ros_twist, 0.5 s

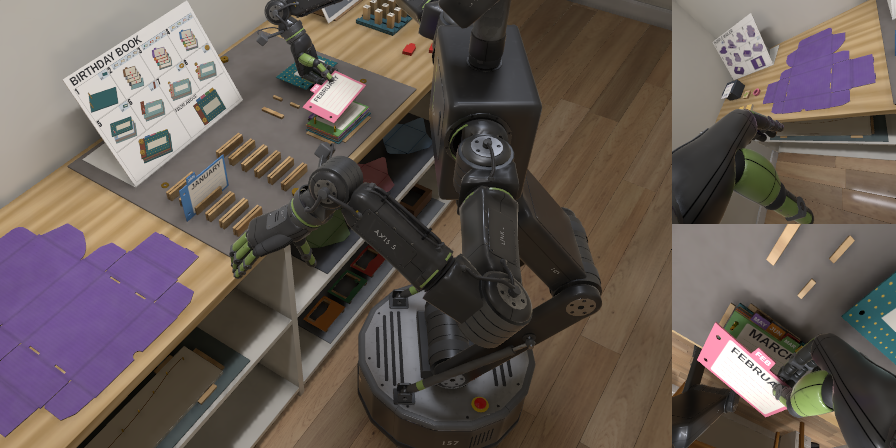R 335 -406 905, -81 54 -22, 17 -15 -97, 0, tips 16 43 123, 19 54 125, 5 52 125, -12 51 121, -28 50 109. L 403 389 1098, 0 0 -100, -100 0 0, 96, tips 15 12 123, 21 -106 124, 4 -106 125, -13 -107 122, -28 -104 102. Base. Camera 274 1145 1990, 2 -69 -73, -100 -2 -2

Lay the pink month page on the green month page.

right_twist: {linear: {x: -0.010, y: -0.005, z: -0.015}, angular: {x: 0.06, y: 0.11, z: -0.01}}
right_gripper: {position: 0.000}
right_thumb: {thumb_x: 0.000, thumb_y: 0.000, thumb_z: 0.000}
right_index: {index_x: 0.000, index_y: 0.000, index_z: 0.000}
right_middle: {middle_x: 0.000, middle_y: 0.000, middle_z: 0.000}
right_ring: {ring_x: 0.000, ring_y: 0.000, ring_z: 0.000}
right_little: {little_x: 0.000, little_y: 0.000, little_z: 0.000}
left_twist: {linear: {x: -0.001, y: 0.000, z: 0.000}, angular: {x: 0.00, y: 0.00, z: 0.00}}
left_gripper: {position: 0.096}
left_thumb: {thumb_x: 0.000, thumb_y: 0.000, thumb_z: 0.000}
left_index: {index_x: 0.000, index_y: 0.000, index_z: 0.000}
left_middle: {middle_x: 0.000, middle_y: 0.000, middle_z: 0.000}
left_ring: {ring_x: 0.000, ring_y: 0.000, ring_z: 0.000}
left_little: {little_x: 0.000, little_y: 0.000, little_z: 0.000}
cmd_vel: {linear: {x: 0.000, y: 0.000}, angular: {z: 0.000}}
